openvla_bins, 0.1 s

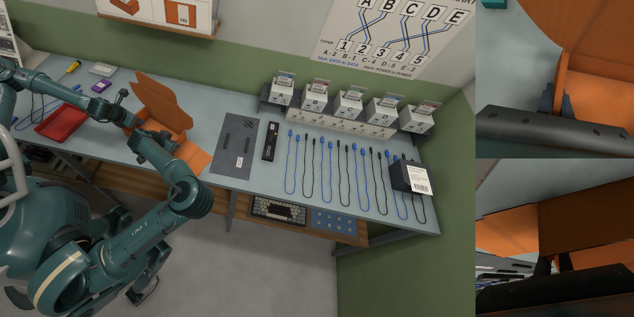R -251 -57 880, 25 0 97, -84 -50 22, 14. L -421 -160 943, 21 4 98, 83 52 -20, 10. Base. Camera 779, 8 -51 -86

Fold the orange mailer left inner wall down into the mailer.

131 124 115 113 115 133 31 128 128 128 128 128 128 18 128 128 128
